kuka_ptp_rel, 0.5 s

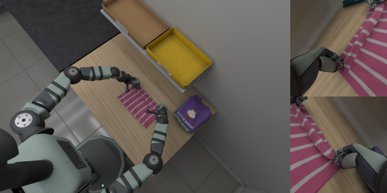R joints 78 14 74 51 36 4 -64, 634 -70 847, -14 11 -98, 96 28 -10, 0, tips 15 42 101, 25 46 105, 4 46 105, -10 38 100. L joints 77 28 76 59 36 3 -70, 626 167 847, -14 -10 -98, -96 26 11, 0, tips 13 -41 102, 18 -47 106, 2 -44 104, -10 -40 103. Torso joints 812. Base. Camera 331 -172 1963, 26 20 -95, 74 -67 6

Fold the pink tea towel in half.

R: PTP_REL {A1 -1.63, A2 3.42, A3 0.35, A4 6.29, A5 -5.12, A6 6.47, A7 1.67}
R: SET_thumb({thumb_x -1.2, thumb_y -6.8, thumb_z 4.9})
R: SET_index({index_x 0.7, index_y 3.1, index_z 2.4})
R: SET_middle({middle_x -0.7, middle_y 1.3, middle_z 0.6})
R: SET_ring({ring_x -1.0, ring_y 2.9, ring_z 1.0})
L: PTP_REL {A1 -2.04, A2 3.21, A3 0.58, A4 5.70, A5 -5.68, A6 6.07, A7 1.37}
L: SET_thumb({thumb_x -0.9, thumb_y 6.4, thumb_z 4.4})
L: SET_index({index_x 0.1, index_y -4.0, index_z 2.4})
L: SET_middle({middle_x -0.1, middle_y -2.1, middle_z 1.2})
L: SET_ring({ring_x 0.0, ring_y -2.1, ring_z 0.0})
